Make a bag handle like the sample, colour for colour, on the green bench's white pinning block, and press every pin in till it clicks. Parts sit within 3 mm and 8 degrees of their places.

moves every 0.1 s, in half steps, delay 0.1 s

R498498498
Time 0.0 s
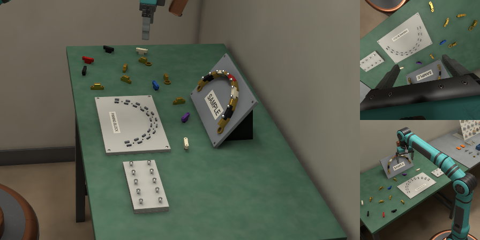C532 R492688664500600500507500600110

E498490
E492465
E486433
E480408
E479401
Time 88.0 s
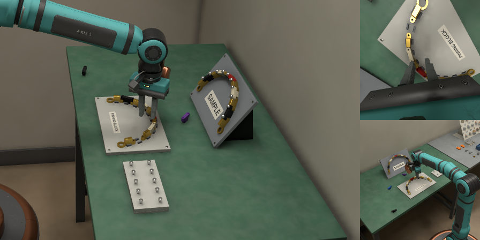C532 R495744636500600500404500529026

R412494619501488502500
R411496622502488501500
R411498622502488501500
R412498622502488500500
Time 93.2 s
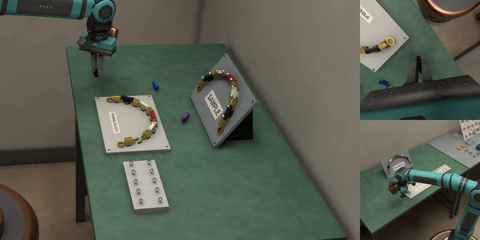C532 R454741686499600501404499529010

R564500372497528499500
R564500372499526498500
R564500372499526498500
R565498373497528499500
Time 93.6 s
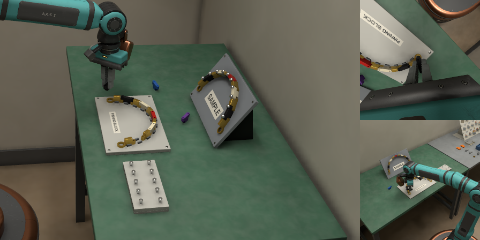C532 R465741666500600501410499543010

R564498374497528499500
R564498373497528499500
R565500372497528499500
R565500373497528499500
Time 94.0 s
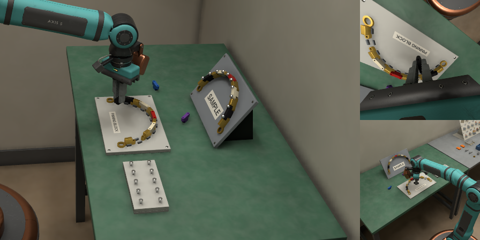C532 R475741645500600501418499557010

R565500374497528500500
R565500375499528498500
R561506377499526498500
R558514386499524499500
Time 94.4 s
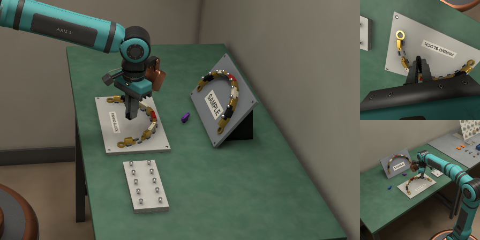C532 R487741623500600501429499571010

R541528417497518500500
R524540451
R509536481
R502528494498502499500
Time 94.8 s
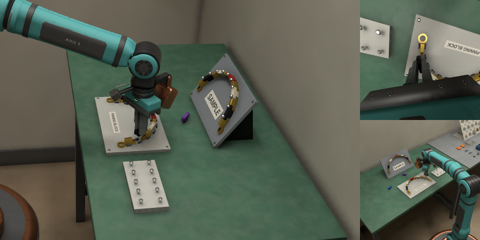C532 R493746612500600500435500576010

hold
hold
hold
hold
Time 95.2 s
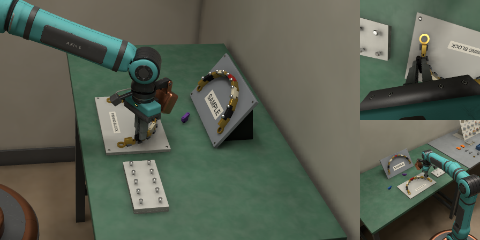C532 R493749612500600500436500577010

hold
hold
R499498502
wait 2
R497502503
R495506506
R491506511
R488504514
R487502512
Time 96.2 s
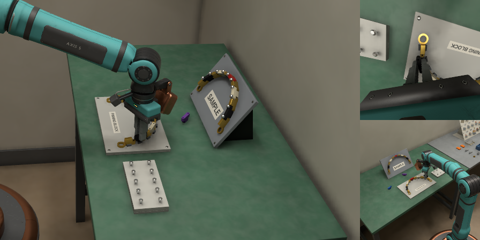C532 R492750613500600500436500577010

R489504509
R493506505
R497508503
R499508502
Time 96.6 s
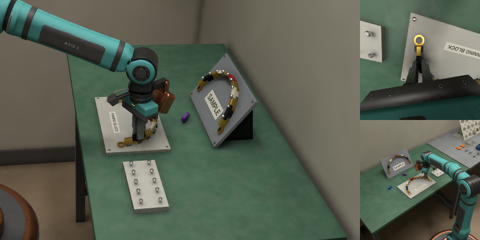C532 R491751614500600500436500577010

R500506500502500501516
R497504500
hold
hold
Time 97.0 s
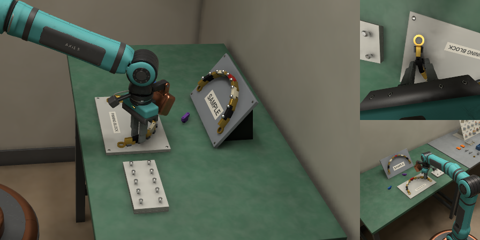C532 R491752614500600500436500577026

hold
hold
R500484500500500500497
R500468497500502500500
R504448483498510499500
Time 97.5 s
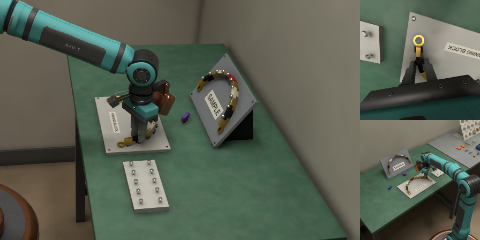C532 R491751614500600500436499577023

R511440462498522499500
R521448427500536500500
R532466396500550500500
R539486376500556500500
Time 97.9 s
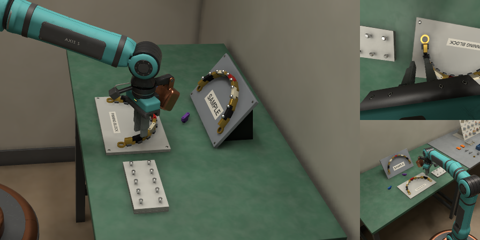C532 R494743607500600500447500584023

R538502376500556500500
R528520403500544500500
R519532434498532499500
R508532467
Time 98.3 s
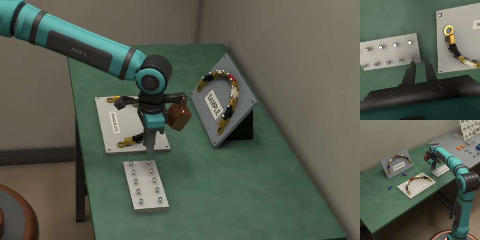C532 R500744589500600501473499596023

R502524486
hold
hold
R500500502
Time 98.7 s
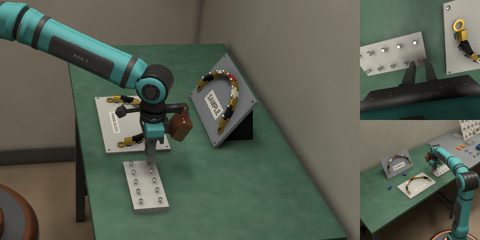C532 R500748586500600500478500598023

hold
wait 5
R498504500
R496512499
R497516497
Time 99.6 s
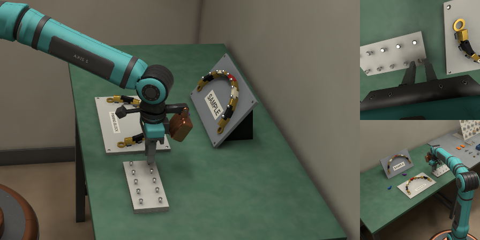C532 R501749586500600500478500598023

R498514500
R498508500
hold
hold
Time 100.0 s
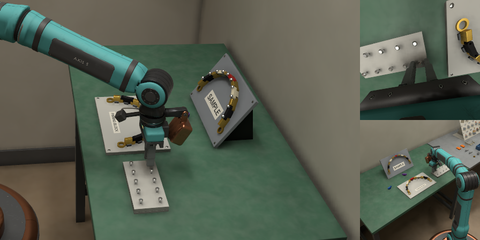C532 R500751585500600500478500598023

R498498502500500500477
hold
hold
hold
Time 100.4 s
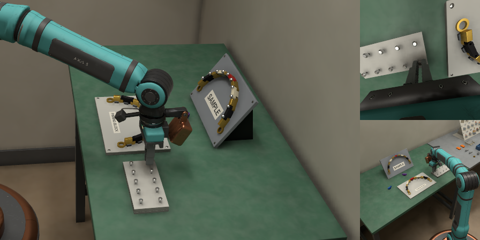C532 R500751586500600500478500598010

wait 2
R500484500
R498468502
R495446511
R489430528
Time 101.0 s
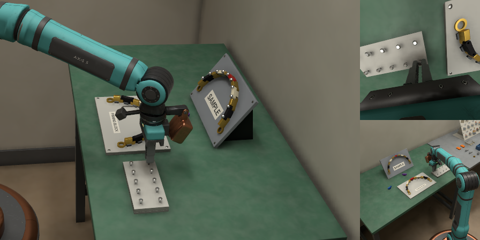C532 R500749586500600500478500598010

R480432563
R470444596
R462466623
R457480634
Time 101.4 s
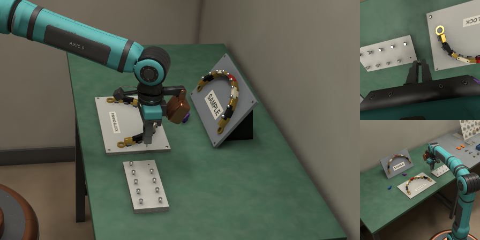C532 R496738599500600500478500598010

R456492638
R456494640
R456498640
R456498640
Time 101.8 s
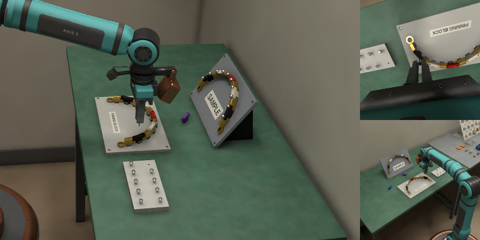C532 R490737619500600499478501598010

R456498640
R456498640
R456498640
R456498638
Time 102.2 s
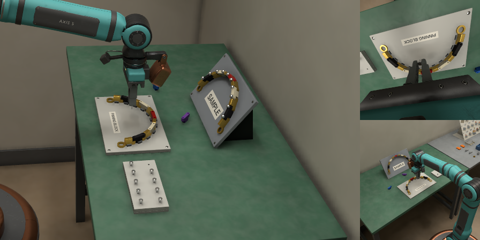C532 R483737644500600499478501598010

R459502636
R461506626
R469520598
R479530563
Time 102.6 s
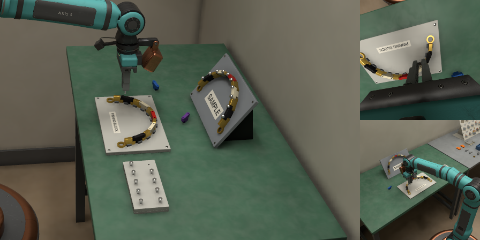C532 R477737663500600499478501598010

R489530530
R495522513
R497512503
R498504500
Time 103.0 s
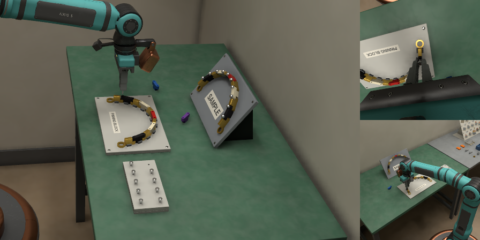C532 R475742669500600500478500598010

hold
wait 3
R498502500
R498508498
R498512498
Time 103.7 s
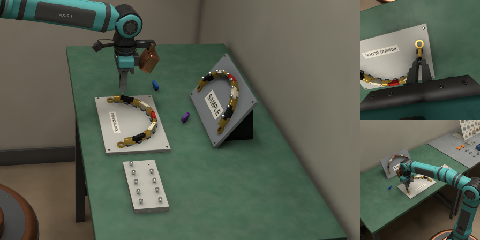C532 R475743669500600500478500598010

R497516497
R496520499
R496524499
R498528500
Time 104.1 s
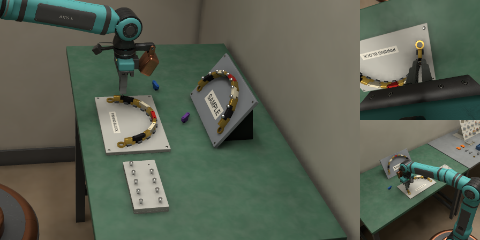C532 R475746669500600500478500598010

R498530500
R498524500
R498518500
R498500500
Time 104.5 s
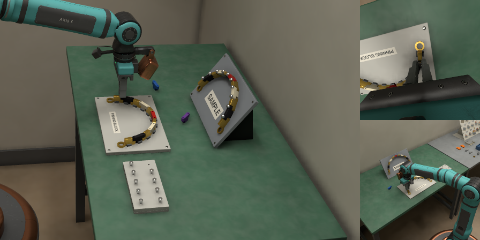C532 R475749669500600500478500598011

R498488500
R498486500
R498488500
hold
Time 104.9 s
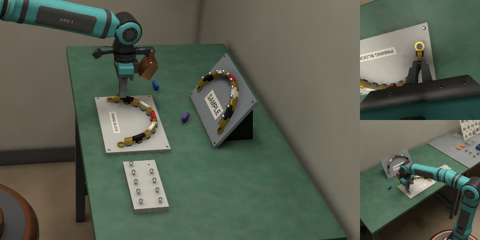C532 R475748669500600500478500598010

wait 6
R497498497
hold
hold
hold
